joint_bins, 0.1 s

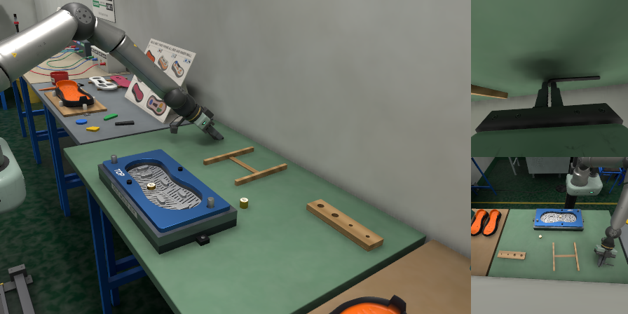R joints -27 63 -28 81 -30 -1 -115, 788 64 16, 69 -15 -71, 22 98 0, 5. Torso joints 520. Base. Camera 44 -1019 538, 55 72 -42, 81 -59 4

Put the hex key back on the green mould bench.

128 128 128 128 128 128 128 45 128 128 128 128
